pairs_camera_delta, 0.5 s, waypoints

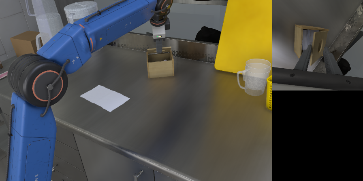R 101 -199 1141, 10 43 90, -4 -90 44, 36. Camera 1432, -11 -85 -52

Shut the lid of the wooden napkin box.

position x=+4 y=+38 z=+1 rotation rx=-0.2 ry=+0.1 rz=+0.0
